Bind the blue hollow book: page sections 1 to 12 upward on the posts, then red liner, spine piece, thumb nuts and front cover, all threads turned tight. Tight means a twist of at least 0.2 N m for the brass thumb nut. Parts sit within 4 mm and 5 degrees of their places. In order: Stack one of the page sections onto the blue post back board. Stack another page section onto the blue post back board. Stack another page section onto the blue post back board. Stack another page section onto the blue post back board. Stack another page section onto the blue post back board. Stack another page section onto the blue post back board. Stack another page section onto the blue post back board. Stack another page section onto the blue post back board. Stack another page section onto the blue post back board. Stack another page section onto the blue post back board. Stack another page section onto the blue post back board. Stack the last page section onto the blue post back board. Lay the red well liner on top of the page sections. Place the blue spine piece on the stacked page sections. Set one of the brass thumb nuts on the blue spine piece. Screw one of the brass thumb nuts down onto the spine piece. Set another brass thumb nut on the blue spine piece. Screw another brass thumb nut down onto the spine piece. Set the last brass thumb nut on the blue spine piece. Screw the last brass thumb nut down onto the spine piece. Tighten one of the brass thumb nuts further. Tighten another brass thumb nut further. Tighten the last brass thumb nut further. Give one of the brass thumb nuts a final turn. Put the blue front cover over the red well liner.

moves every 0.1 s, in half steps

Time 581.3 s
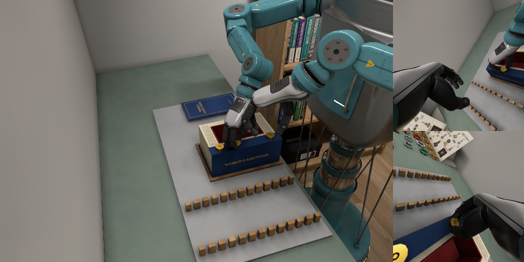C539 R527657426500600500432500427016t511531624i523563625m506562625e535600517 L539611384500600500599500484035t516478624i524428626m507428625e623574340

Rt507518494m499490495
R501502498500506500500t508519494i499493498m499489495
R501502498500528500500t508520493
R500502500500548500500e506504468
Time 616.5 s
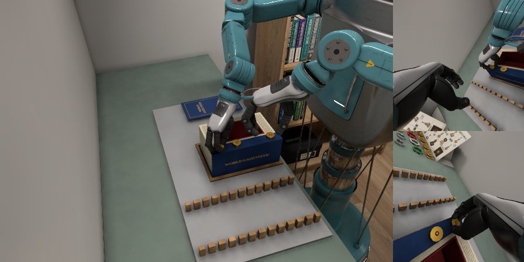C539 R515657422500600499430499429015t512531623i524558625m507564625e535592511 L539611384500600500599500484035t516478624i524428626m507428625e623574340

R497500503502520501500t508531487
R497500503502506501500
Rt510531487
hold
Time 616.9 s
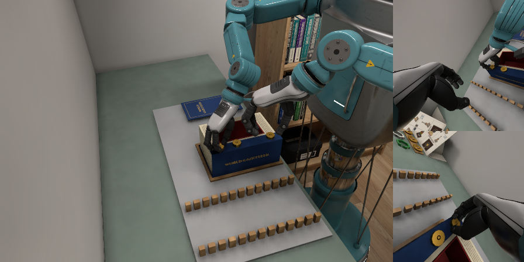C539 R515657422500600500423499436015t512531623i524558625m507564625e536592510 L539611384500600500599500484035t516478624i524428626m507428625e623574340

R497500503500502500500
R497502503501530498500
R497502503501570498500
R498500501502568501500
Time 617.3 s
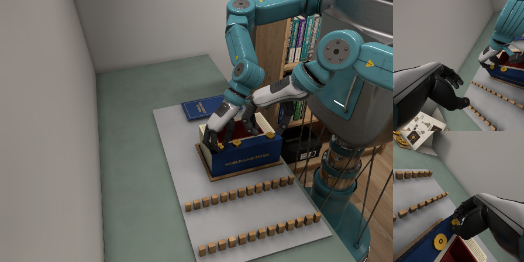C539 R515657422500600499411500455015t514531624i524559625m507564625e537593506 L539611384500600500599500484035t516478624i524428626m507428625e623574340

R499500502502534501500
hold
hold
R499502504500536500500t509531486i496485493
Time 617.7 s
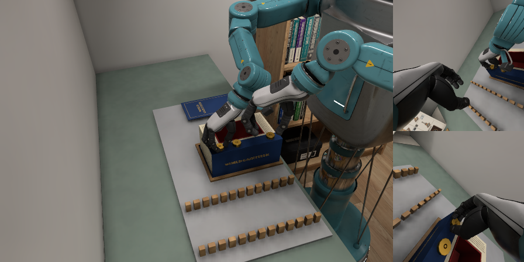C539 R515657422500600499405500469015t514531623i524558625m507564625e538594502 L539611384500600500599500484035t516478624i524428626m507428625e623574340

R499500504500564500500e522522448
R501500504502550501500
hold
hold
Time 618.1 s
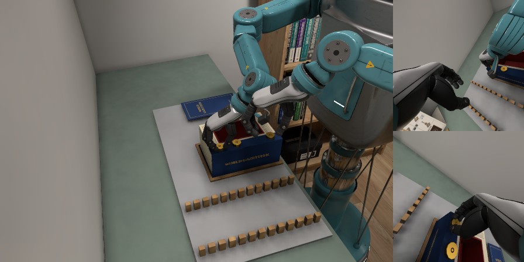C539 R515657422500600500400500499015t515531623i523559625m507564625e541596495 L539611384500600500599500484035t516478624i524428626m507428625e623574340

R501500504501502498500
hold
hold
R501500504500518500500e509522484
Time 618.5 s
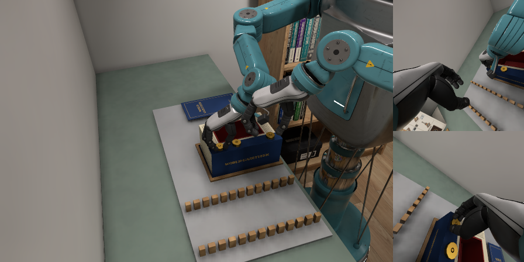C539 R515657422500600499400500500015t515531623i523559624m507564625e541596495 L539611384500600500599500484035t516478624i524428626m507428625e623574340

R501500504500534500500
R503502505502526501500
hold
R503500505501502498500t508530487m498483492
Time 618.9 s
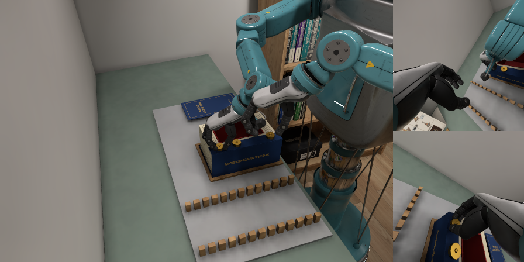C539 R515657422499600500401499515015t516532623i523559625m507564625e543600491 L539611384500600500599500484035t516478624i524428626m507428625e623574340

hold
Rt505523491i498487495m499487494
Rt502508498i499496499m501496499
R501500502500496500500t500499500i500501500m501501500
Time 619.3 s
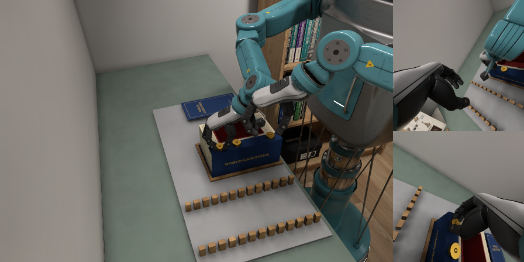C539 R515657422500600500401500515016t517531624i523560625m506564625e543600492 L539611384500600500599500484035t516478624i524428626m507428625e623574340

R501502502500482500500t500499500i500501500m501501500
R501502502501462498500t500499500i500502500m500502500
R502500501501438498500t500498500i500502500m500502500
R502502501501418498500t499494500i499506500m500505500
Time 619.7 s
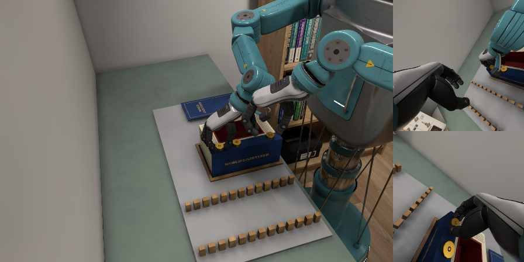C539 R515657422500600500402500482022t517528624i524563625m507567625e540599498 L539611384500600500599500484035t516478624i524428626m507428625e623574340

R502502501500408500500t499491500i500510500m500506500
R502502499500406500500t498492500i500511500m500504500e479490569
R502500499501410498500t498494500i501509500
R502500499499418498500t499498500i501506500
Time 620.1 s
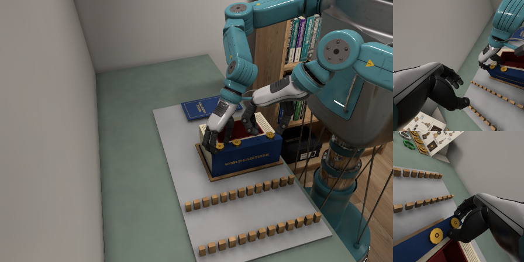C539 R515657423500600501433501426038t515520624i524574625m507572625e536598512 L539611384500600500599500484035t516478624i524428626m507428625e623574340

R502500499498428499500t500501500
R501500498498436499500t500502501i500499501
R501500498498444499500i500496501
R500500500500448500500i500496500
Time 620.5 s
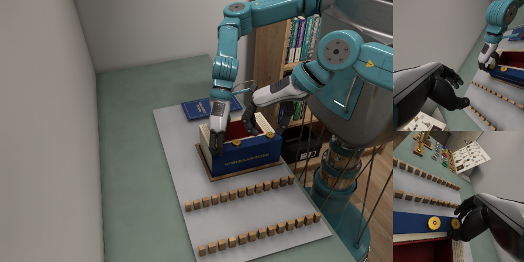C539 R515657422500600500472500404036t515521625i524574626m507572625e535598516 L539611384500600500599500484035t516478624i524428626m507428625e623574340

R500502500500446500500t500501500m500501501
R500502500500446500500
R500500500500448500500
R502502499500452500500t500503500i500498500m500498500
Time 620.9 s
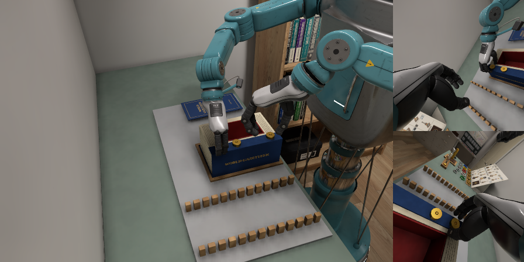C539 R515657422500600500509500400035t515522625i524572625m506572626e536602513 L539611384500600500599500484035t516478624i524428626m507428625e623574340

R501500498500470500500t500509500i500492500m500491500
R500500500500488500500t500512500i500489500m500487500
Rt500511500i500489500m500492500
Rt500508497i499500499m500497497
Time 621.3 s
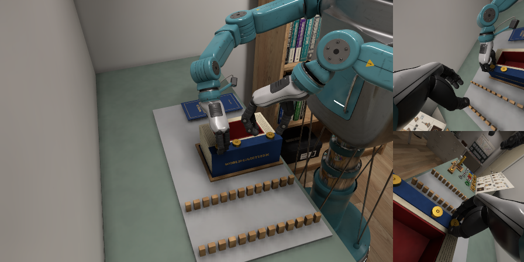C539 R515657422500600499519499402022t516527626i524561625m507567627e537603510 L539611384500600500599500484035t516478624i524428626m507428625e623574340

R500502500502504501500t501520492i499498497m499491494
R500502500t503530487i498493496m499485492
Rt503530488i498491497m499483493
R499500498500502500500t503531487i499491497m499480491
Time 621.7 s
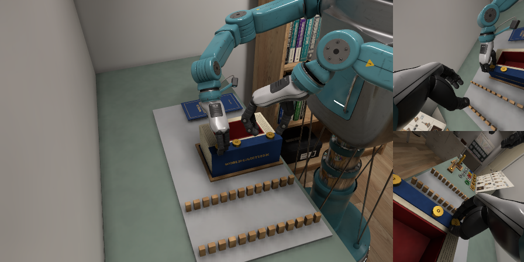C539 R515657423500600500517500401020t517530624i523560623m507568626e537603510 L539611384500600500599500484035t516478624i524428626m507428625e623574340

hold
Rt502533486i499489496m499478490
R501500498500506500500
R501500498500532500500e492480520
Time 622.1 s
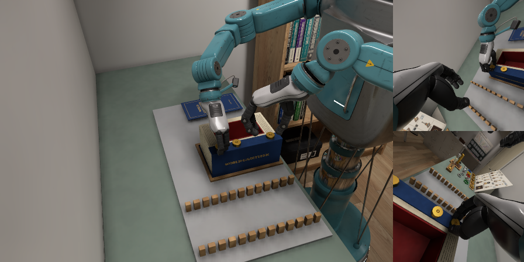C539 R515657422500600499512499401019t517529624i524559623m508568626e537603511 L539611384500600500599500484035t516478624i524428626m507428625e623574340

R500500500502558501500
R498498499500550500500i498492497
hold
Ri499494498m495475489
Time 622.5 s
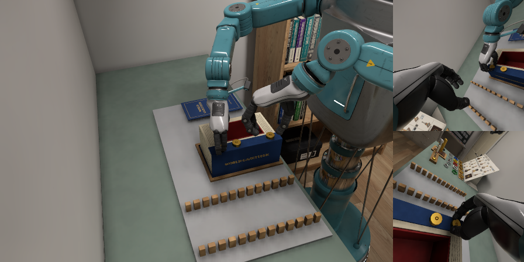C539 R516657422500600499487499401019t512530624i523557623m510570626e535598515 L539611384500600500599500484035t516478624i524428626m507428625e623574340

hold
R494500500502504501500t508533486
R489500501502518501500
R487500500502534501500t509533486i499499500m499474488
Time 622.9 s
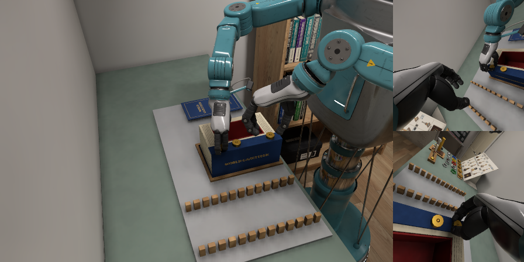C539 R517657422501600499480499402016t513531624i522553621m506570627e535598516 L539611384500600500599500484035t516478624i524428626m507428625e623574340

R485500502501530502500
R482500503503516503500t501524489i499495498m499472487
R487504509t497517492i499489496m499486495
Rt498511495i499489496m500491497
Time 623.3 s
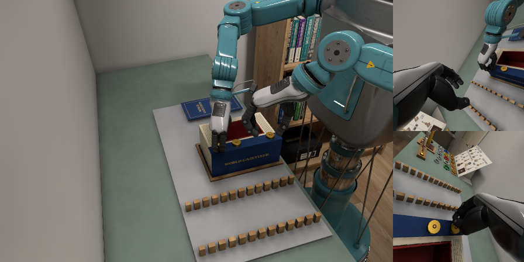C539 R516656420500600499471499404000t519551617i523558624m505555622e535596515 L539611383500600500599500484035t516478624i524428626m507428625e623574340

hold
Rt500507496i498491497m500493497
R492510514t498495501i499498499m500500499
R491512516t497479506i500508501m500510502
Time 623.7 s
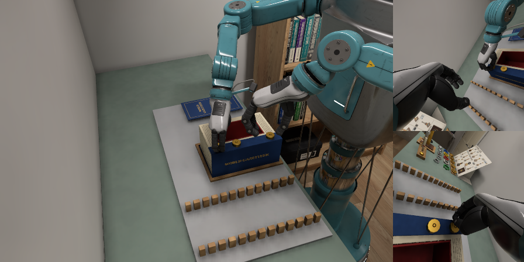C539 R515656421500600499471499404000t518549618i522559624m506558622e535596515 L539611384500600500599500484035t516478624i524428626m507428625e623574340

Rt497472507i501513502m500515503
Rt497471506m500515503
Rt496469505m500508501
Rt496469504i500502500m500502500
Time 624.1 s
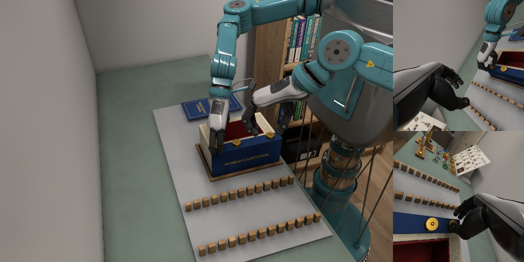C539 R515655422500600499470499405024t517533621i524571626m507573625e535596516 L539611384500600500599500484035t516478624i524428626m507428625e623574340

Rt496470504
Rt498489502
R499502502500496500500t501506500
R499502502500482500500t501512500
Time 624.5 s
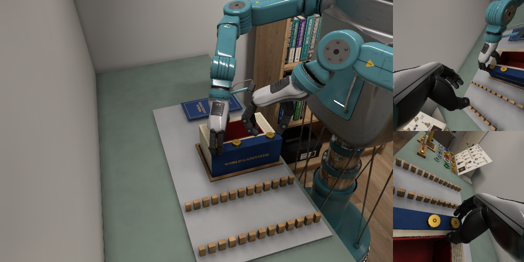C539 R515657423500600500473500404042t514515625i523572626m506572625e535597516 L539611384500600500599500484035t516478624i524428626m507428625e623574340

R500502500500468500500
R500502500500458500500m500500501
R500502500501452498500m500500501
R500502500502448499500
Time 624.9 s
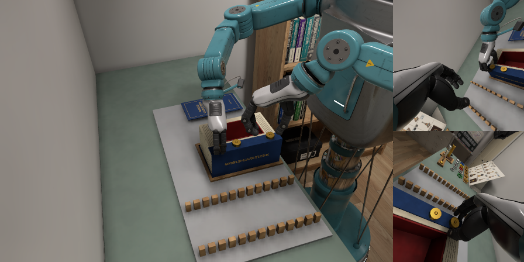C539 R514657423500600500504500400035t515521625i523572626m506570625e536600514 L539611384500600500599500484035t516478624i524428626m507428625e623574340

R501502498502446501500
R502502499500444500500m500502501
R502504499500446500500
R500500500500448500500m500501500
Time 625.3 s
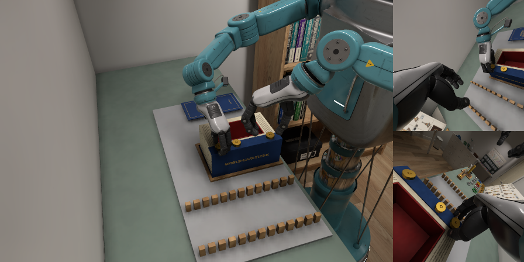C539 R515657423500600500542500409035t515521625i523572626m506572626e539603504 L539611384500600500599500484035t516478624i524428626m507428625e623574340

R500500500502454501500t500504500i500497500m500497500
R500500500502470501500t500509500i500499500m500491500
R500500500500486500500t500513500m500487500
Rt501507498i500495499m500498498
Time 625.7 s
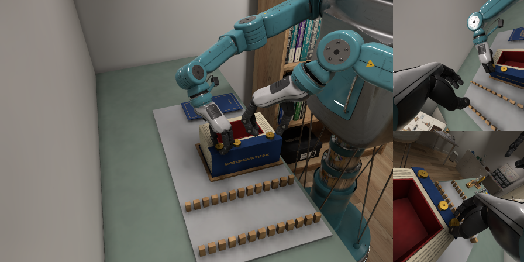C539 R515657423501600499559499419026t515528625i523571626m506567627e543601493 L539611384500600500599500484035t516478624i524428626m507428625e623574340

R499502502501502502500t502517494i499489497m500494495
R499502502501504502500t503528487i499483495m500487492
R499502502502504501500t504531487i498482495m499487494
Rt504531487i498478494m499489496
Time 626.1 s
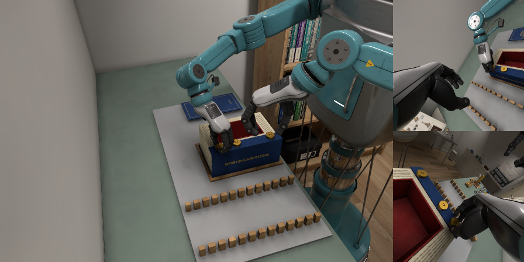C539 R514657423501600500557499418021t515531624i524571626m506562623e542602494 L539611384500600500599500484035t516478624i524428626m507428625e623574340

Ri497477493
Rt504531486m500489496
Rt504532486
R500504500501502502500
R500504500501526502500e478504544
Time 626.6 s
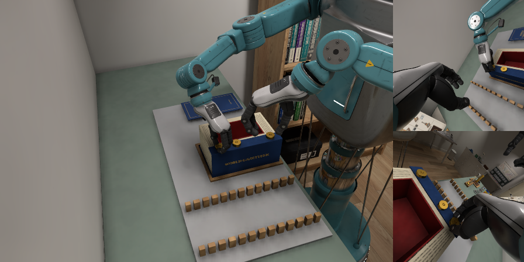C539 R514657423500600500554500416016t515532624i523564624m506562623e542602495 L539611384500600500599500484035t516478624i524428626m507428625e623574340

R500502500502552501500t504532485i498485495m500486494
R502502501500552500500
R502502499500530500500
hold
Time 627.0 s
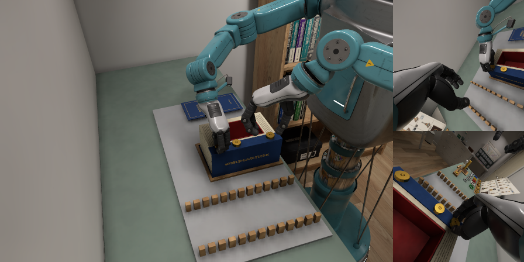C539 R515657423500600500528500404015t511532623i523563624m506563624e538602507 L539611384500600500599500484035t516478624i524428626m507428625e623574340

hold
Rt510532486i498486496
R501500498500512500500
R501502498500538500500
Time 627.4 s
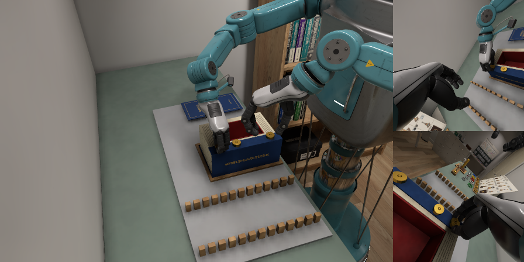C539 R515657423500600500522500402015t510532623i524562624m506562624e537602508 L539611384500600500599500484035t516478624i524428626m507428625e623574340

R501502498500546500500t511533485m499485493e488482534
R500502500500528500500
Rt515532485
hold
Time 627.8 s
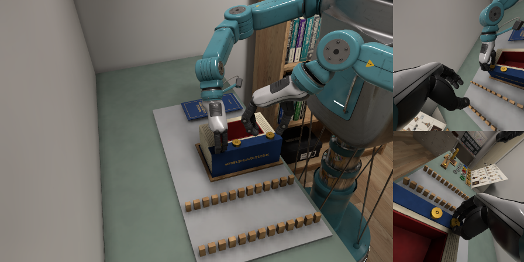C539 R515657423501600500505500400014t508532623i524561624m506562624e536600513 L539611384500600500599500484035t516478624i524428626m507428625e623574340

hold
R498502499502528501500t516533485
R499502498502552501500
R500502500499540502500
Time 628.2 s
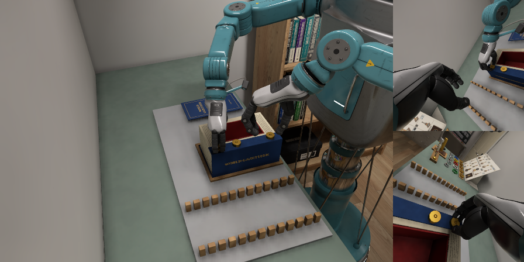C539 R515657423500600500483500401014t510532623i524562625m506562624e535597515 L539611384500600500599500484035t516478624i524428626m507428625e623574340

Rt516533484
R499502498500504500500
hold
R501502498
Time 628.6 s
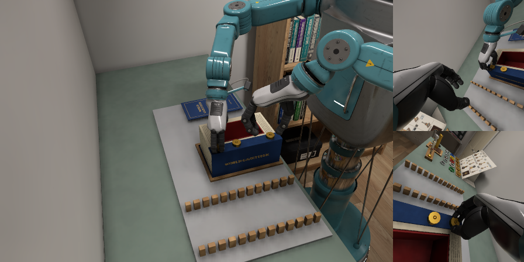C539 R514657423500600499481499402015t511532623i524562625m506562624e535597516 L539611384500600500599500484035t516478624i524428626m507428625e623574340

R501502498502506501500t516533484i497486494
R501502498502528501500
R501502498500548500500
R501500498500538500500
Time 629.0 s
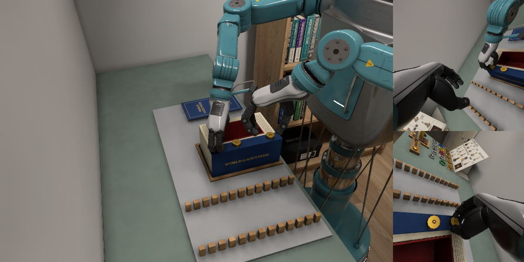C539 R514657423500600499460499408015t513532623i523563624m505561624e535595516 L539611384500600500599500484035t516478624i524428626m507428625e623574340

hold
R501500496500504500500
R503500497500502500500
hold
